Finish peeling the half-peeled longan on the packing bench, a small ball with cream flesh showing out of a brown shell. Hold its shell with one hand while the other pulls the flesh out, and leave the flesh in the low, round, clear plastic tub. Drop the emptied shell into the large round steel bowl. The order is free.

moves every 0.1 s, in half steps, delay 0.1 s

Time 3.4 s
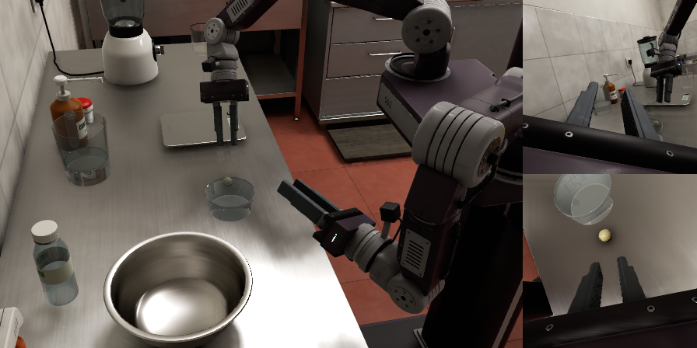C536 R486680530507583444401514509023e529582557 L518643444430483569557544569034e568591398

R513522470533514497500
R513522470535516500500
R513522470534516506500
R511522472531514509500
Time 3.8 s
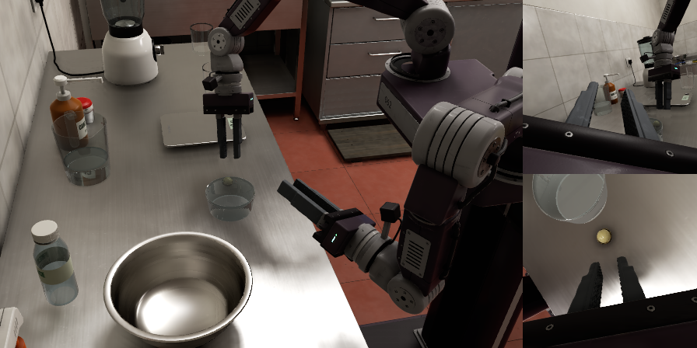C536 R488685524504593464403512522023e530576547 L518643443430483569557544570034e568591398

R507516479522512509500
R505510487515508508500
R503504495507504506500
hold
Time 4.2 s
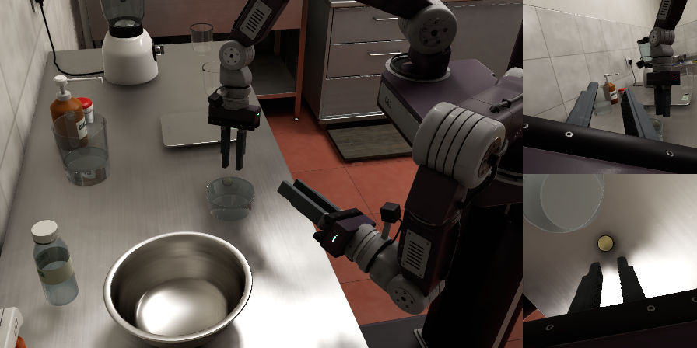C536 R490689520496598478405503530023e532572538 L518643443430483569557544570034e568591398

hold
R503498497507502496500
R502496490514506493500
R498496481522508495500
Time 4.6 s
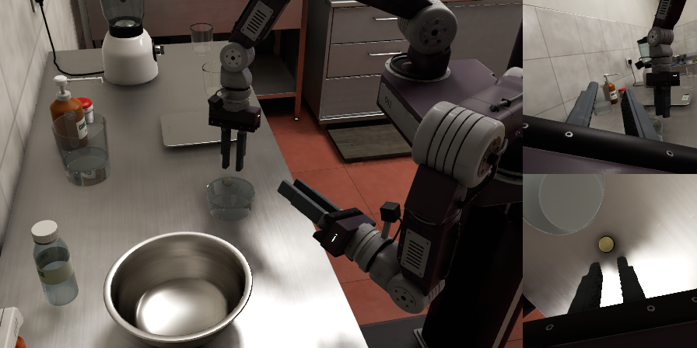C536 R490689519497598482405503532023e532572536 L518643444430483569557544569034e568591398

R497498479527512498500
R495500476530514505500
R493504478529514509500
R492512482521510509500
